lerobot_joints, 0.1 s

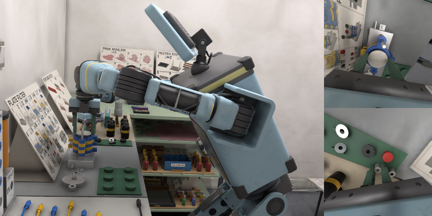R joints 115 49 -88 96 -95 87 -81, 546 -284 17, 0 0 -100, 79 61 0, 17. L joints 135 4 -100 71 -74 86 -25, 555 -22 126, 0 0 -100, -100 0 0, 55. Torso joints 340. Base. Camera 467 1206 484, -16 -97 -20, -99 14 9
{"right_j1.pos": 114.7, "right_j2.pos": 49.4, "right_j3.pos": -88.1, "right_j4.pos": 96.0, "right_j5.pos": -95.2, "right_j6.pos": 87.1, "right_j7.pos": -80.9, "right_grip.pos": 15, "left_j1.pos": 135.5, "left_j2.pos": 3.7, "left_j3.pos": -100.0, "left_j4.pos": 70.7, "left_j5.pos": -73.8, "left_j6.pos": 86.4, "left_j7.pos": -24.5, "left_grip.pos": 50, "t1.pos": 339.7, "forward.pos": 0.0, "left.pos": 0.0, "turn_left.pos": 0.0}

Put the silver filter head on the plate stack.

{"right_j1.pos": 114.5, "right_j2.pos": 49.4, "right_j3.pos": -88.2, "right_j4.pos": 96.0, "right_j5.pos": -95.2, "right_j6.pos": 87.0, "right_j7.pos": -80.9, "right_grip.pos": 8, "left_j1.pos": 134.8, "left_j2.pos": 3.6, "left_j3.pos": -100.4, "left_j4.pos": 70.7, "left_j5.pos": -74.4, "left_j6.pos": 85.7, "left_j7.pos": -24.5, "left_grip.pos": 47, "t1.pos": 339.7, "forward.pos": 0.0, "left.pos": 0.1, "turn_left.pos": 0.0}
